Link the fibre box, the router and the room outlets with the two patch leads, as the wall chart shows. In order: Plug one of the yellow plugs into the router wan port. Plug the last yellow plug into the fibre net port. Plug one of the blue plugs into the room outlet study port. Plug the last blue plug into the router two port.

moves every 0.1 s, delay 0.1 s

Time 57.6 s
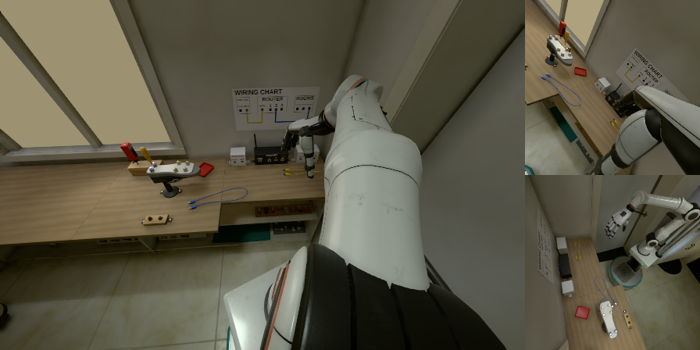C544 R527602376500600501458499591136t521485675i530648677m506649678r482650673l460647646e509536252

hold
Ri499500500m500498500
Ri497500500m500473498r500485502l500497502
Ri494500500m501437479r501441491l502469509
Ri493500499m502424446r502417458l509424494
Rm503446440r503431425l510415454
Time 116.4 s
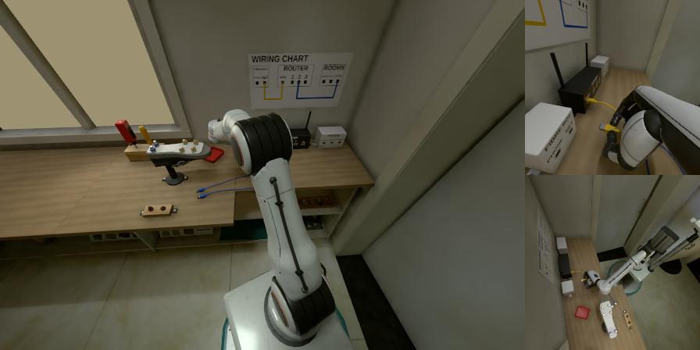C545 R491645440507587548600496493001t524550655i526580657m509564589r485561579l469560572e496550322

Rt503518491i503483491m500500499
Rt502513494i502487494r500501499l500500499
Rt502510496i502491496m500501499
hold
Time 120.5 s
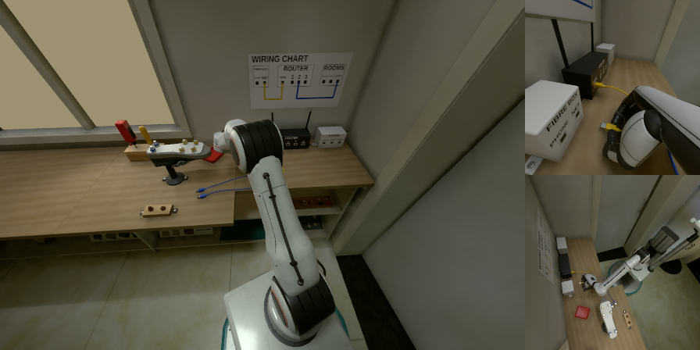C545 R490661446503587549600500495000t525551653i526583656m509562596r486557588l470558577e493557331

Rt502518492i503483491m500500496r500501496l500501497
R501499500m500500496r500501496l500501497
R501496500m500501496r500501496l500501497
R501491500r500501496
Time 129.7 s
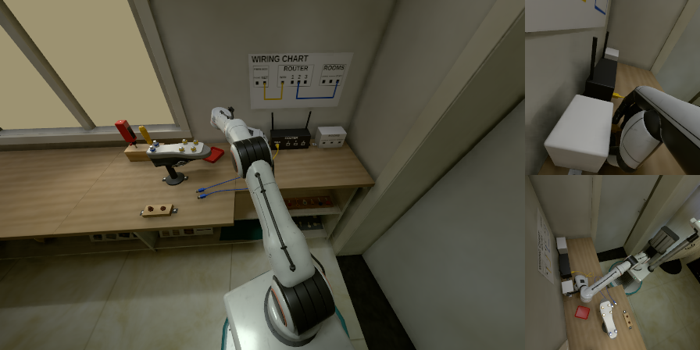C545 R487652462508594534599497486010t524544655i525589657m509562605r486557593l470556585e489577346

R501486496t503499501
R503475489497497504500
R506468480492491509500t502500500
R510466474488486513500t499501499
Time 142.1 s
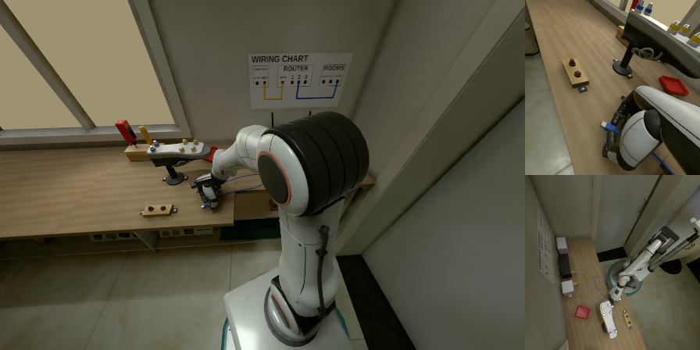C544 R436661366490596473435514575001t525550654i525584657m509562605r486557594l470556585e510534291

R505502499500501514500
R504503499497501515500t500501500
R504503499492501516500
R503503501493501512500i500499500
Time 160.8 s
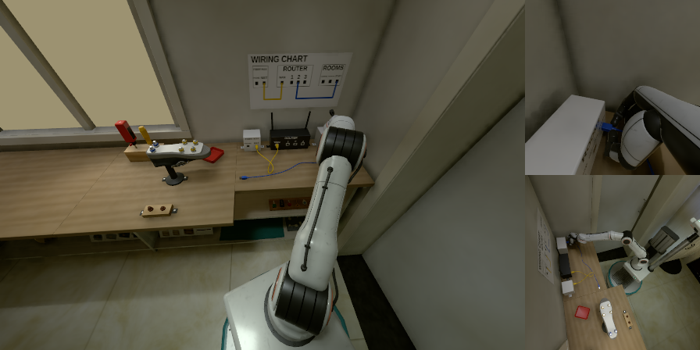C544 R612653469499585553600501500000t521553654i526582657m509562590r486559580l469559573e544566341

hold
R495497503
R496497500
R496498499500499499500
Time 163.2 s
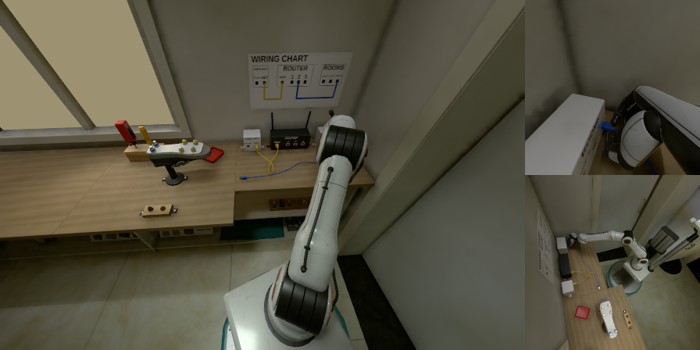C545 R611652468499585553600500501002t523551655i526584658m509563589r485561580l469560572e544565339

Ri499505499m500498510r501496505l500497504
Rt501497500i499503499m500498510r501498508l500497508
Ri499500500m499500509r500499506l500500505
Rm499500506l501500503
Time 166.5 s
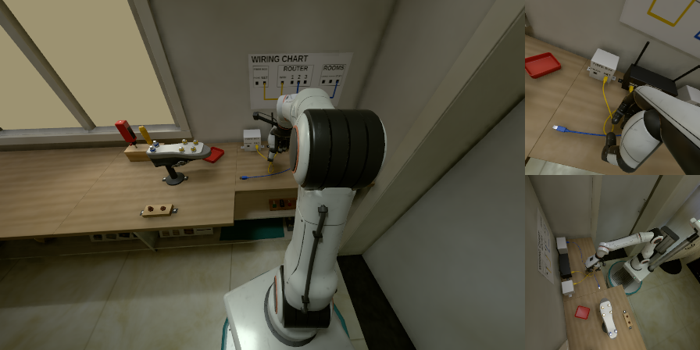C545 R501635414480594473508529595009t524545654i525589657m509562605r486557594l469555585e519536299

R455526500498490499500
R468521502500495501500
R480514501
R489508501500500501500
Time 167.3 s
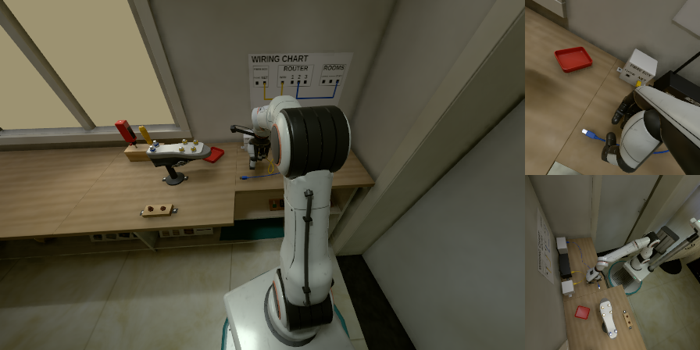C545 R482647414486594468496532595009t524545654i525589657m509562605r486557594l469555585e514539309

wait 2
R501499500
hold
R500500500
hold
R500499499
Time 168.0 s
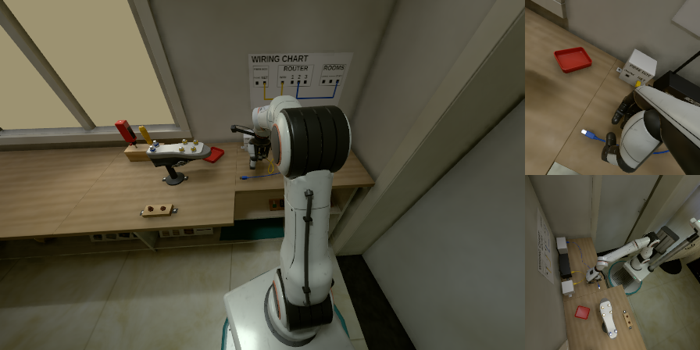C545 R482647415486594468496532595009t524545654i525589657m509562605r486557594l469555585e514539309

R499500498t500504500i500496500
R496503496i500495500
R492507493t500504500i500495500
R488510490500499500500t500501499i500498499m500500499r500500499
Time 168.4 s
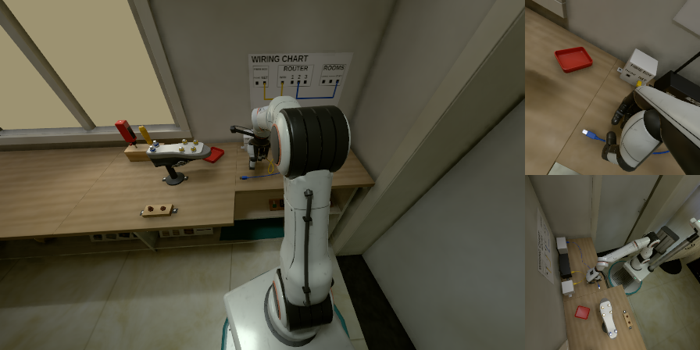C545 R481648414486594468496532595004t524549654i525585657m509562605r486557594l469555585e513539308

R486513489t500498500i500499500m500500501r500499500
R487515489501499500500t500499500i500498499m500500501
R490514491t501504498i501494497m500500498r500500497l501500498
R494510494t501500500i500499500m500501500r499500500l501500500
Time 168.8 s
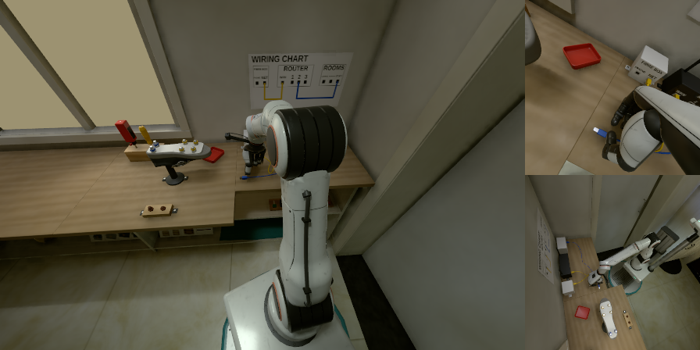C545 R476654410486594468495531595003t524548654i525584657m509562605r486557594l469555585e512539308

R498506497t501504499i501497499m500500499r500501499l501500499
R500502499t500499502i500502502m500500502r500500502l500500501
hold
Rt499499501i499502501
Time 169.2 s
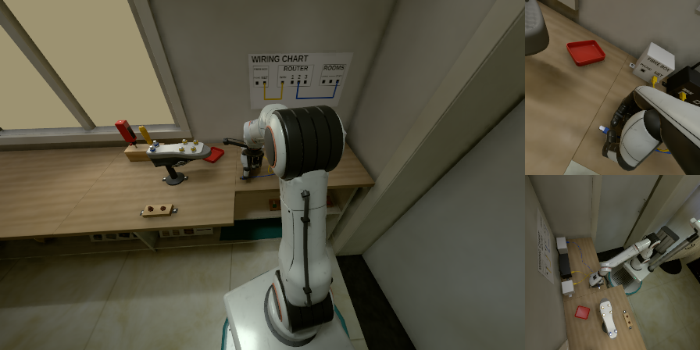C545 R474657409486594469495531595000t525550655i526582657m509562605r486557594l470555584e511539308

hold
R501499500
R501500500499499500500
R501501500
R501503500
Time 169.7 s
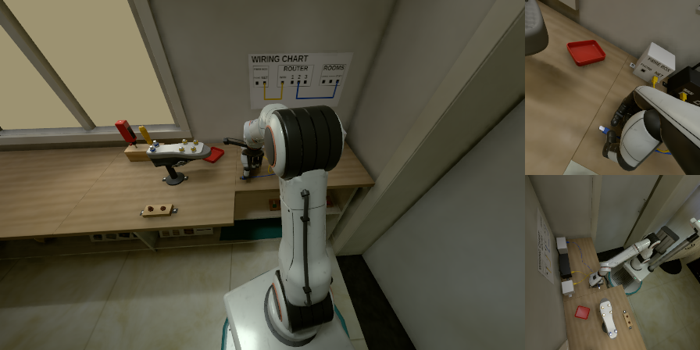C545 R474657409486594468494532595001t524550655i525583657m509562606r486557594l470555584e511540309

R501504499
R500504499
R500504499
R500499499
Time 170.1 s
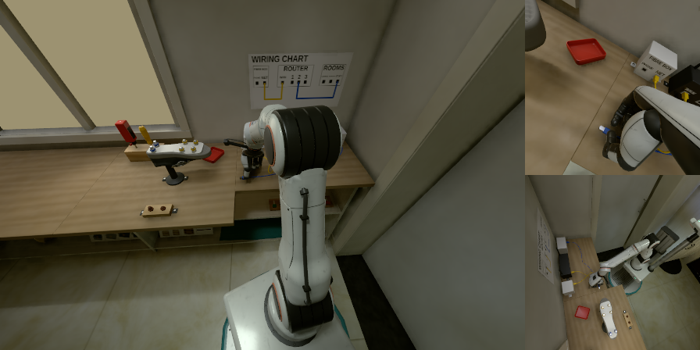C545 R474658409486594468494532595001t524550654i525583657m509562606r486557594l470555584e511540310

hold
hold
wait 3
R501500498
R501500497501500500500
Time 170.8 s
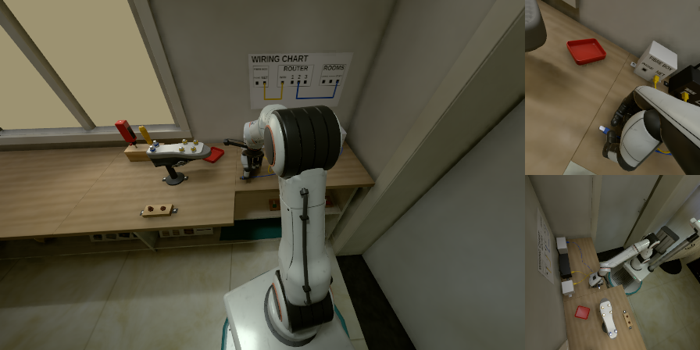C545 R474658409486594468494532595001t524550654i525583657m509562606r486557594l470555584e511540310

hold
R500500497
Rt500499501
R500500497
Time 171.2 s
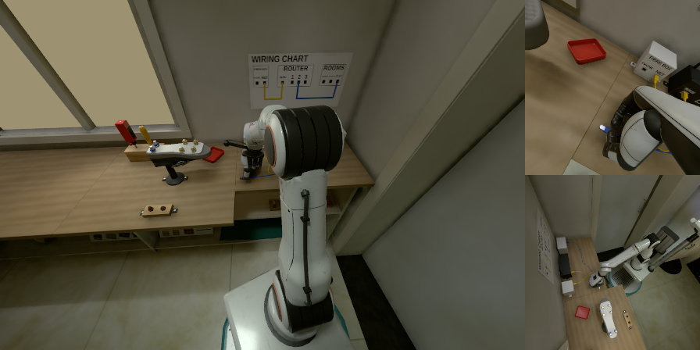C545 R474658408487594468494531595000t524551654i525583657m509562606r486557594l470555584e511539309

R501500497
R501501497
R501501497
R500502497
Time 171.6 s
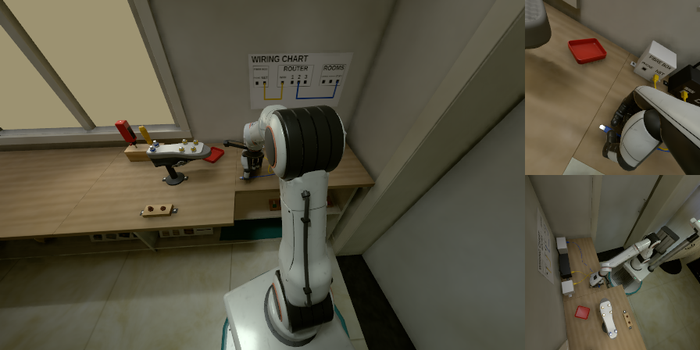C545 R475658407487594468494531595001t524550654i525583657m509562606r486557594l470555584e511539308

R500502497
R500502497t501500501
R500502497
R500502498
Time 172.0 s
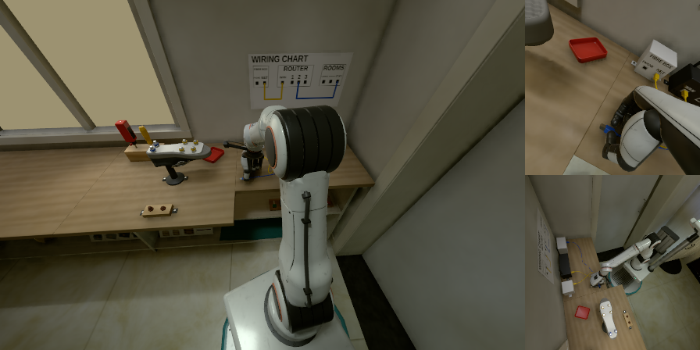C545 R475659406487594468494531595002t525549655i525583657m509562606r486557594l470555584e511539308

R501501498t500501500
R501501497
hold
R500500497501500500500t499502499
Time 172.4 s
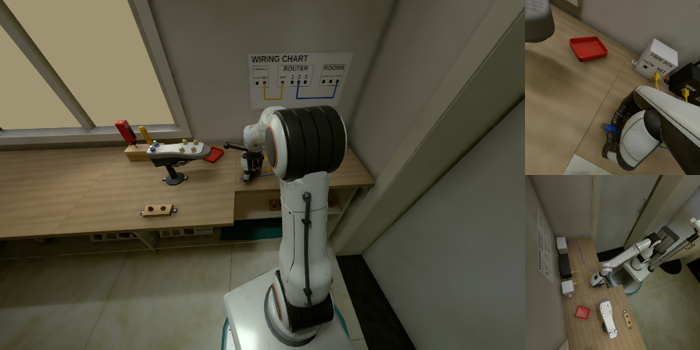C545 R475659406487594469494531595002t525549655i525583657m509562606r486557594l470555584e512539307

R501501496505500502500
R501501495510501504500
R501501495511501507500
R501501495511501509500i500499500
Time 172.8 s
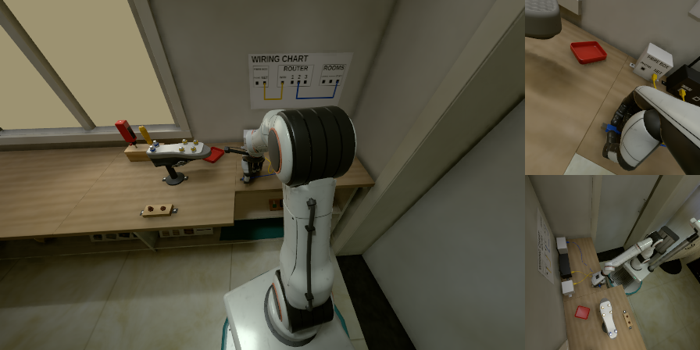C545 R474660405481596479493520598001t524550655i525584657m509562606r486557594l470555584e513537302

R502502496509502509500t500502499
R503501497507502507500
R502501498505501506500t501501499
R501501498505500506500t501501499
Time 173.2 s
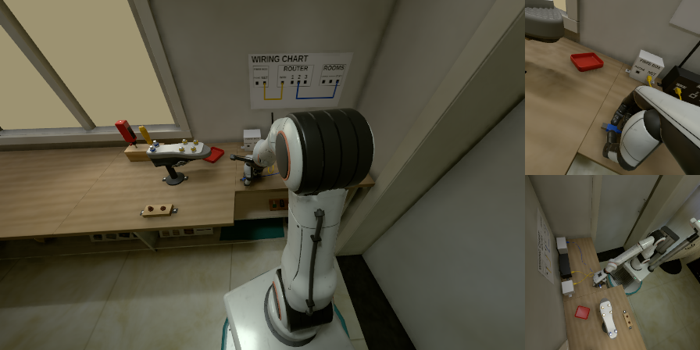C545 R475661404472595490493509599001t524550655i525584657m509562606r486557594l470555584e515536298

R501501498505501507500
R502501498504501508500
R503502498502501511500
R503503498501500514500t500501500
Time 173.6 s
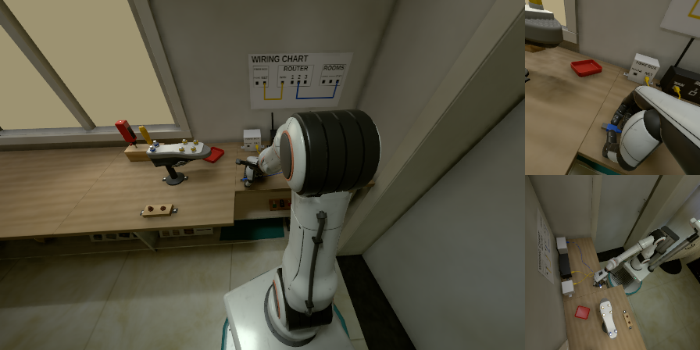C544 R474661404462592496493502600001t525550654i525584657m509562606r486557594l470555584e516535297

R502502499501500511500i500498500
hold
hold
R500501499500500501500
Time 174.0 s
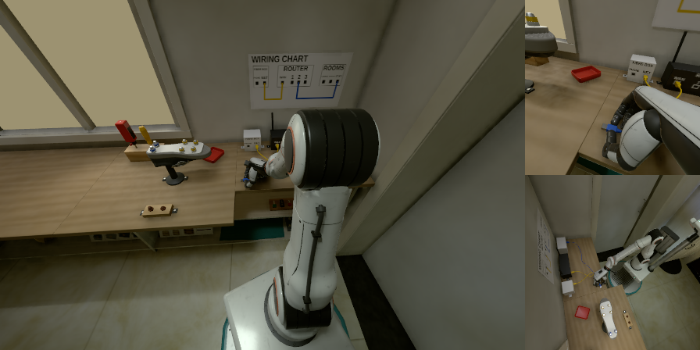C544 R475661404451587497493500600001t525550654i525583657m509562606r486557594l470555584e518536300

Rt500508497i501492496m500500497r500501498l500500498
Rt502515493i503486492m500499495r500500496l501500496
Rt502519491i504482490r500500496l501501496
Rm500500495r500500496l501501496
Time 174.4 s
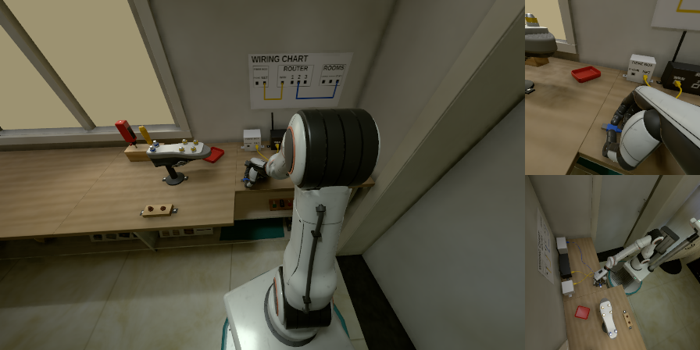C544 R475661404450587497493499600000t525551654i526582656m509561602r486557591l470556582e518536300

Rm500500495r500500496l501501496
R499499500r500500496
R499497500m500500496r500501496l500501497
R499494500t502517492m500500496r499501496l500501497
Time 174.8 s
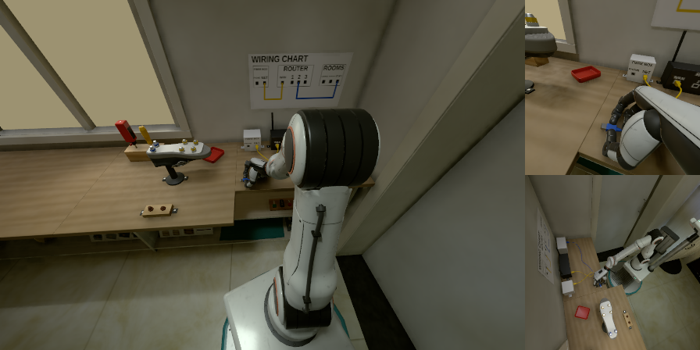C545 R475661404450587497493500600000t525552654i530582656m509561596r486557586l470557577e518536300

R500486500t501513494i499487493m500500496r499501496l500501497
R500479500t501508496i498491495m500500496r499501496l500501497
R501482500m500501497r500501497
R500492499t502511495i501489494m500502498r500502498l500501498
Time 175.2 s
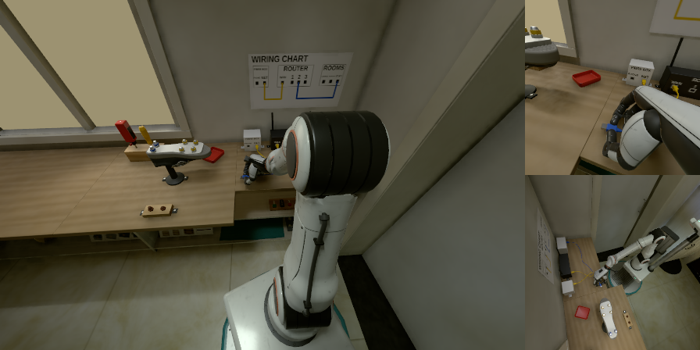C544 R475654404450587497494499600000t525551654i526582656m509562590r486558581l469559573e518535295

Rt502512495i502488494m500502498l500501499
Rt501508497i501492496m500502498r500502499
Rm500501499r499502499
hold
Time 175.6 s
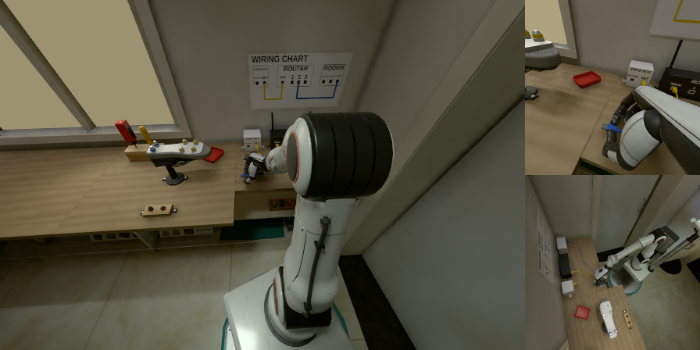C545 R474654404450587497493500600001t525551654i526582656m509564588r486561579l469560572e518535295

hold
R501498500
R504494503501501500500
R510489506501503500500
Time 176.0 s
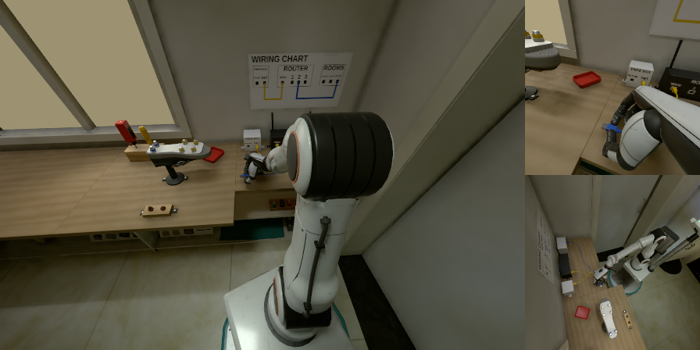C545 R475653404450587498494499600001t525551654i526582656m509564588r485561579l469560572e518535294

R519481512499507502500
R526475518495510505500
R530474521491513506500t501509496
R531478521489515505500t502511495i502490495
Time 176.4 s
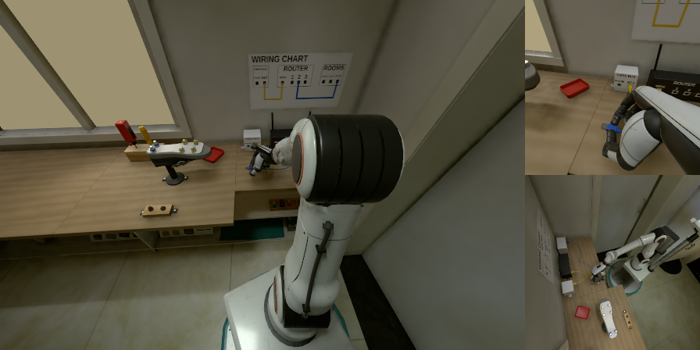C545 R485644411445583499508506600001t525551654i526582656m509564588r485561579l469560572e519534293

R531481520488516503500t502513494i502488494
R529484519488517501500t502515493i503486493
R528486518488518499500t502517492i503484492
R528490516488519498500t502518491i503483490
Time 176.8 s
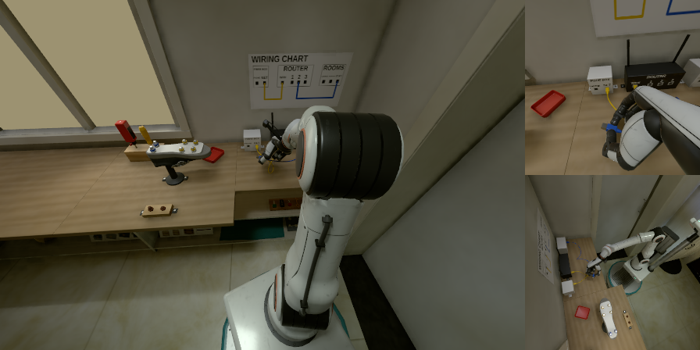C545 R497637420441581499532524592000t525551654i527582657m509564588r485561579l469560572e521535295

R528493516489520496500
R527495515491521494500
R525496514492523493500
R526498513494524492500
